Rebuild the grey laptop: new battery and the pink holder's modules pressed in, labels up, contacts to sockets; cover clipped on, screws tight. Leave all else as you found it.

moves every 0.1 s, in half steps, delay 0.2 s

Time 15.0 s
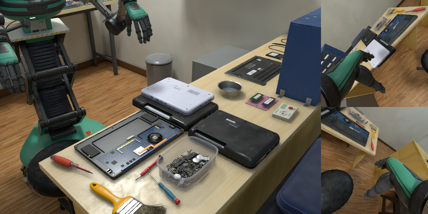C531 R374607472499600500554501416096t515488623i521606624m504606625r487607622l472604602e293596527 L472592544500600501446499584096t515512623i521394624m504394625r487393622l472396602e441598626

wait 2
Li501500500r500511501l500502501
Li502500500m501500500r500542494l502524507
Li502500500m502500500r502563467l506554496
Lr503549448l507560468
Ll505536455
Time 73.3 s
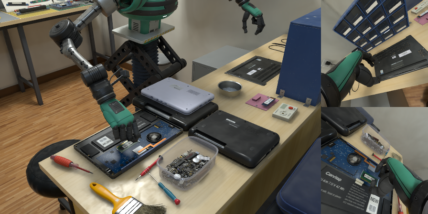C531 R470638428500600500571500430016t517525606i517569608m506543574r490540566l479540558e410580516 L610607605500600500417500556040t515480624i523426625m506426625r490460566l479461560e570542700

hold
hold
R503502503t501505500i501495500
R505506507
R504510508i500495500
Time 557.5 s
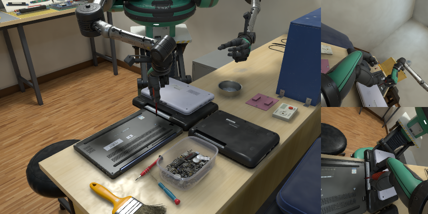C531 R494623468506599491477510597009t516533624i524558625m505556625r490543556l478542551e439562502 L558595509410500456456500590042t515482624i523425626m506425625r490460566l479461560e615562624

R500502500500508500500
R500502500500522500500
R501504498500540500500
R501504498500556500500
R501504498500572500500
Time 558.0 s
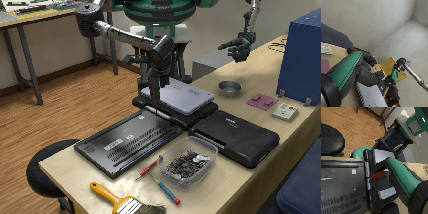C531 R494623468505599490484510598009t516533624i524558625m505556625r490543556l478542551e438563502 L558595509410500456456500590042t515482624i523425626m506425625r490460566l479461560e615562624

R500504500500588500500
R500504500500596500500
R498504499500596500500
R498504499501586498500
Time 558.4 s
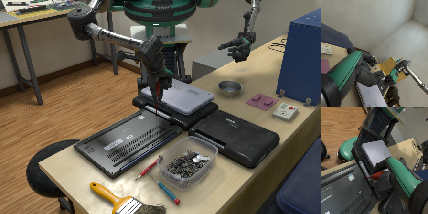C531 R494623468499599489533511594009t516533624i524558625m505556625r490543556l478542551e430566504 L558595509410500456456500590042t515482624i523425626m506425625r490460566l479461560e615562624

R498504499500570497500
R497504500500546500500
R499504502500522500500
hold
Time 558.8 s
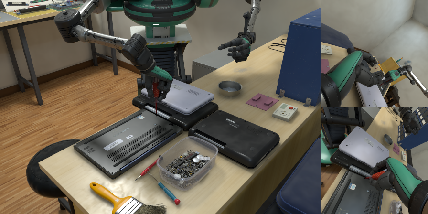C531 R494623468493599491581511558009t515533624i524558625m505556625r490543556l478542551e417569509 L558595509410500456456500590042t515482624i523425626m506425625r490460566l479461560e615562624

hold
R498504499500502500500
R498504499500516500500
R498504499500532500500
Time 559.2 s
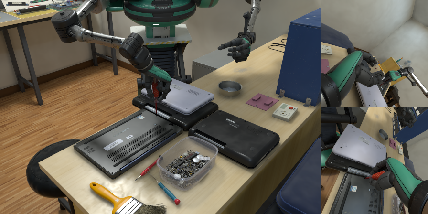C531 R494623468492599492586511549009t515533624i524558625m505556625r490543556l478542551e415569510 L558595509410500456456500590042t515482624i523425626m506425625r490460566l479461560e615562624

R498506499500552500500
R498506499500568500500
R497506500500580500500
R497506500500590500500
